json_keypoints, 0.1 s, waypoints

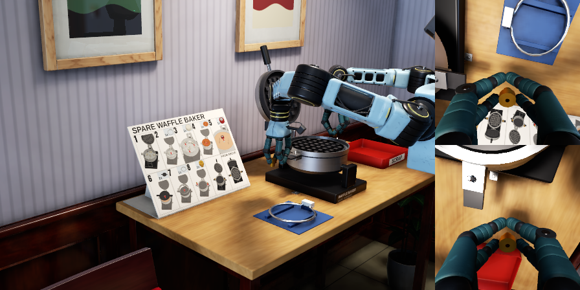R 555 -196 162, -1 1 -100, 98 20 -1, 0, tips 19 -8 130, 19 5 130, -19 19 131, -19 -19 131. L 494 230 153, 0 -1 -100, -19 98 -1, 0, tips 19 4 131, 19 -9 131, -19 -19 131, -19 19 131. Base. Camera -495 1502 664, 68 -68 -28, -71 -71 1
{"right": {"points": [556.6, -196.3, 281.8, 545.7, -197.8, 161.9, 565.3, -193.7, 161.7], "thumb": [18.7, -8.0, 130.4], "index": [18.6, 5.2, 130.3], "middle": [-18.6, 19.4, 130.9], "ring": [-18.6, -19.4, 130.8]}, "left": {"points": [493.4, 230.9, 272.5, 491.8, 239.8, 152.5, 495.6, 220.1, 152.6], "thumb": [19.0, 3.9, 130.7], "index": [18.6, -9.2, 130.7], "middle": [-18.6, -19.3, 130.9], "ring": [-18.6, 19.3, 131.2]}, "base": [0.0, 0.0, 0.000]}

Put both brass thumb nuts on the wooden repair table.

{"right": {"points": [600.9, -246.2, 217.4, 591.0, -243.3, 97.5, 610.0, -249.3, 97.4], "thumb": [18.7, -4.7, 129.9], "index": [18.6, 0.4, 128.8], "middle": [-18.6, 13.7, 129.4], "ring": [-18.6, -14.0, 129.4]}, "left": {"points": [501.5, 319.5, 224.6, 500.0, 329.5, 104.6, 503.8, 309.7, 104.6], "thumb": [19.0, 1.9, 129.9], "index": [18.6, -5.8, 129.8], "middle": [-18.6, -14.2, 129.4], "ring": [-18.6, 14.5, 129.3]}, "base": [0.1, -0.3, -0.001]}
